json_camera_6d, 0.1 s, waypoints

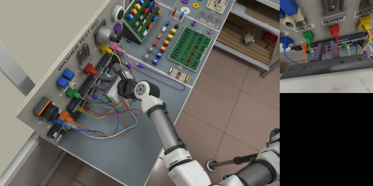R -149 -37 861, -77 -16 62, 47 -80 38, 26. Camera 1095, 9 -39 -92
{"arm": {"position": [-0.149, -0.037, 0.861], "rotation": [-0.435, -0.584, -0.685, 0.470, -0.796, 0.381], "gripper": 0.026}}

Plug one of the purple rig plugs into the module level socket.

{"arm": {"position": [-0.131, -0.061, 0.873], "rotation": [-0.434, -0.582, -0.687, 0.468, -0.798, 0.380], "gripper": 0.026}}
